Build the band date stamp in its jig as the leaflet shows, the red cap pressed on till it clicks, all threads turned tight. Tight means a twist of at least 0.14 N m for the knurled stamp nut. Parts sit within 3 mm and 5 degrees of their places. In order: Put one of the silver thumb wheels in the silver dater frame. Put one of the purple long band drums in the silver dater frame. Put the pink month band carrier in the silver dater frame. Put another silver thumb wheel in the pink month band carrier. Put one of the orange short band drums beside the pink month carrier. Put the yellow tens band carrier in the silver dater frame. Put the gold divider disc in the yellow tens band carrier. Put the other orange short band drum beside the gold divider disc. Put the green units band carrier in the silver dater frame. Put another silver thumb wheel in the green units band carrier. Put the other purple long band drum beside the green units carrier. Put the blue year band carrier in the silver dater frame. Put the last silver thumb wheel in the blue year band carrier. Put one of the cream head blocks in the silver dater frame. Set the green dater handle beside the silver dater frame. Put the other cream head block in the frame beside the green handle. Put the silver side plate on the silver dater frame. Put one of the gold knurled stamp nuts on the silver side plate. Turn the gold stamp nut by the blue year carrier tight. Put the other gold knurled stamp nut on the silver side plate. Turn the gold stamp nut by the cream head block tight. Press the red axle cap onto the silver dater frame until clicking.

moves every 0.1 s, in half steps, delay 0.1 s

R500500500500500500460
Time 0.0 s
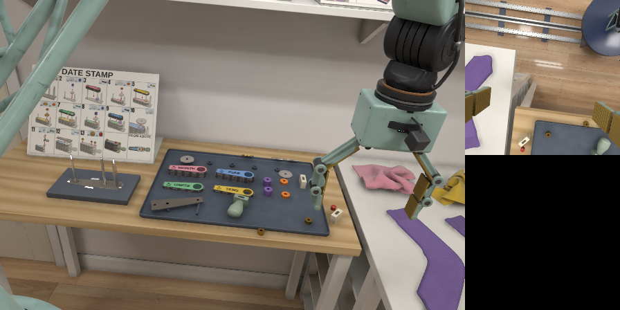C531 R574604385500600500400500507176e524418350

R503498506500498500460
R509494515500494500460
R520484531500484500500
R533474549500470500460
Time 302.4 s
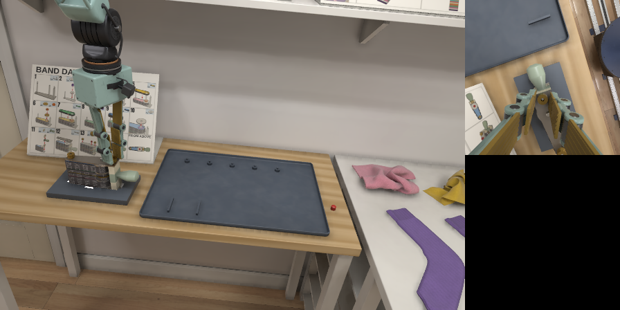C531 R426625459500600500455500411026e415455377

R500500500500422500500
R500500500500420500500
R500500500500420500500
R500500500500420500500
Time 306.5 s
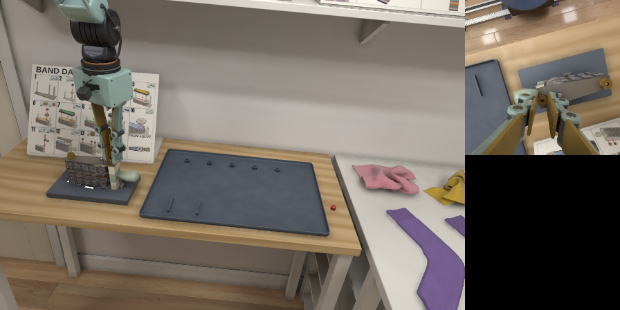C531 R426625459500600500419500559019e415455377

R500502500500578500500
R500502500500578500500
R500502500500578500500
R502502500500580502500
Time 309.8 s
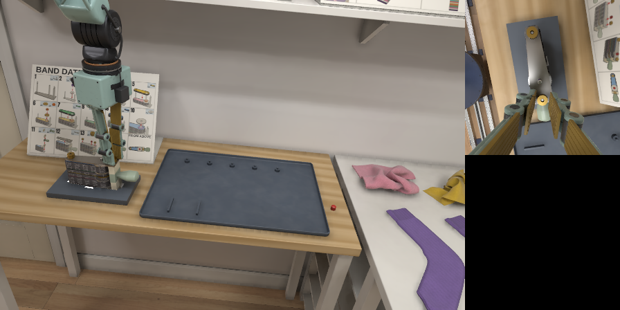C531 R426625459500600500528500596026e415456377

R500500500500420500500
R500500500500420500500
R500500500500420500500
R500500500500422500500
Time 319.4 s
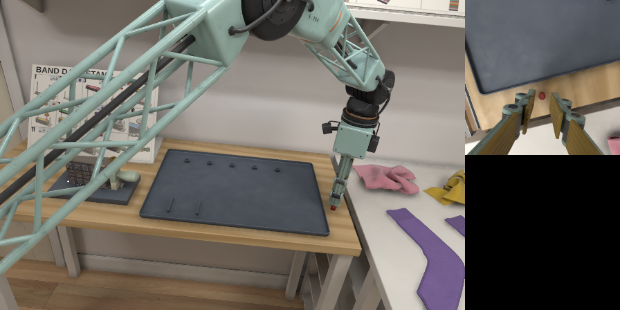C531 R588646451500600500545500589030e508508383

R500528498
R500518500
R500514500
hold
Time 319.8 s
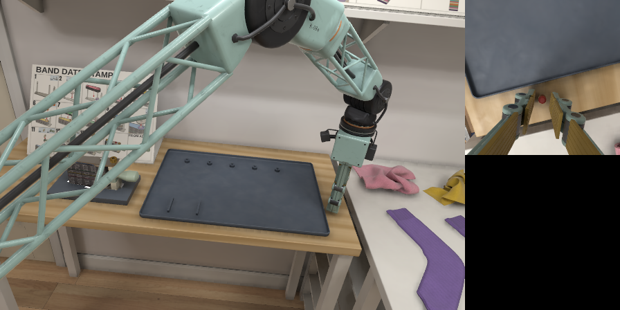C531 R588650451500600500545500589030e509510383

hold
hold
R500500500500500500478
hold
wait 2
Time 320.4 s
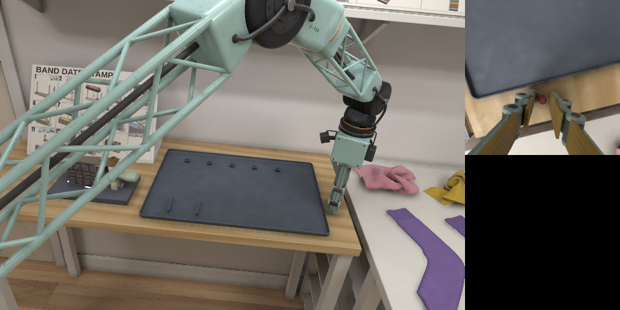C531 R588651451500600500545500589026e509510383

hold
hold
R500498500
R500488500
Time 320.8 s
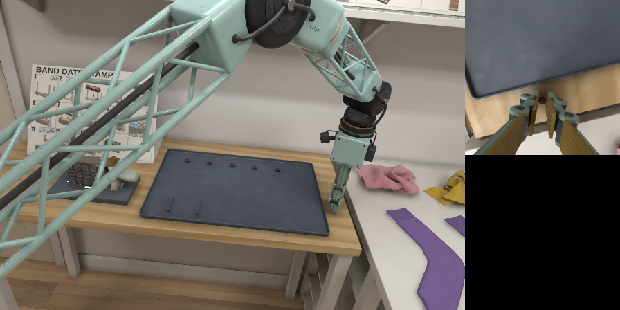C531 R588651451500600500545500589014e509510383

R498476500
R488456500500498500500
R472444501
R446440503500498500500
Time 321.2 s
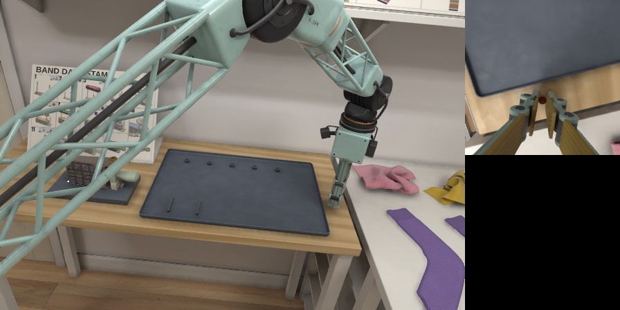C531 R587646451500600500544500590014e507507382

R424450505498496500500
R405460504496494501500
R397470504496494503500
R395480506499494504500
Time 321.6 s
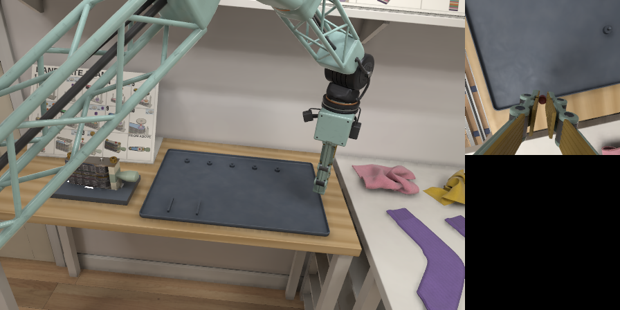C531 R572635452502600501542499591014e495492380

R395486506499494504500
R393488504499494504500
R393488504499492504500
R393488504499492504500
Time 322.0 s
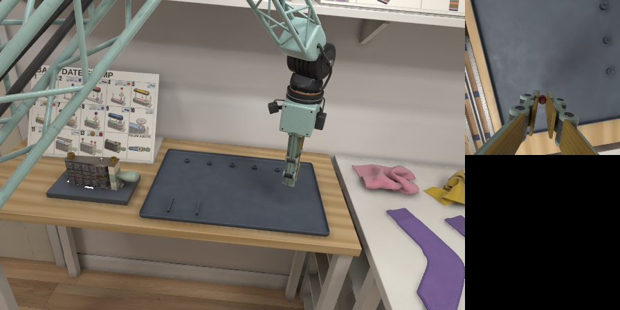C531 R546631453502600501537498593014e478478379

R394488506497492505500
R394490506497492505500
R393490504499492504500
R393490504499490504500
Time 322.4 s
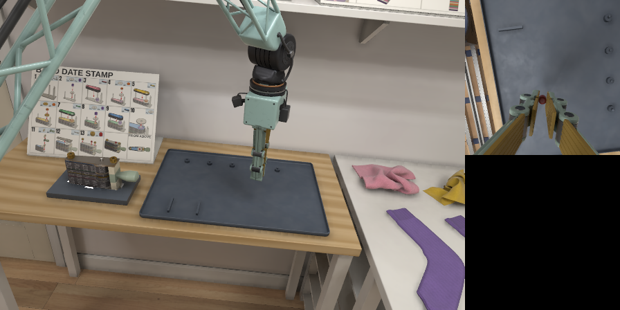C531 R523628454502600500531499595014e464470378

R394488506499490504500
R392490507499492504500
R394488506499492504500
R394490506499490504500
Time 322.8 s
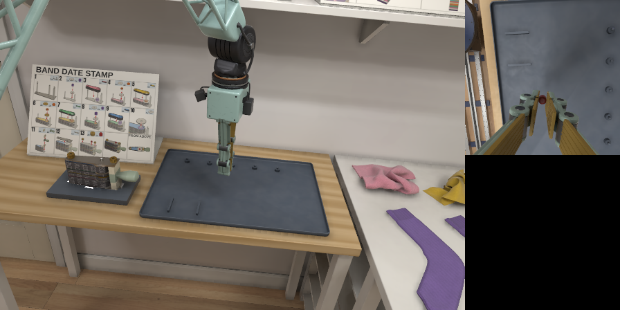C531 R500626455502600501525499597014e451463377

R394490506499492504500
R393490504499492504500
R394490506499492504500
R394488506499492504500
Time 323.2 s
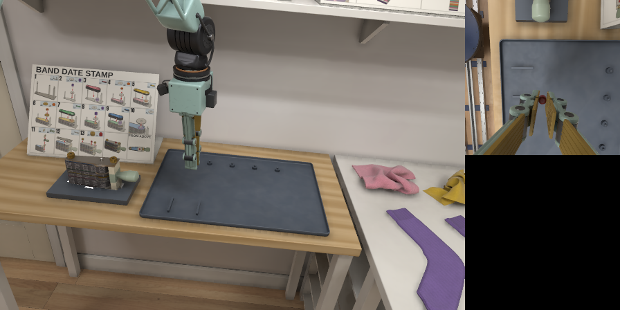C531 R477624456502600500518499598014e438459376

R393490504499492504500
R392490507499492504500
R392490507499494504500
R392490507499494504500
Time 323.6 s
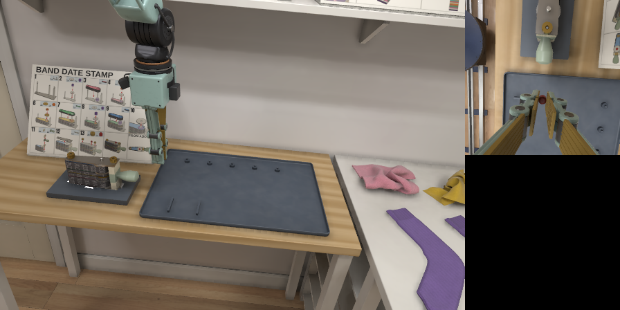C531 R456621457502600500513500599014e429456375

R394490506501494504500
R397492506501494506500
R406494506
R422500506499496504500
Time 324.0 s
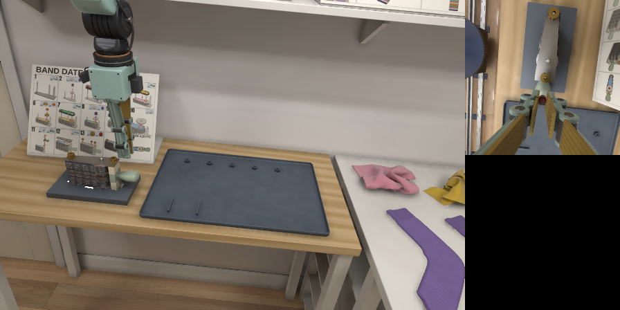C531 R431619458502600501509499600014e414453373

R438502505
R460506505
R476506502
R488508502
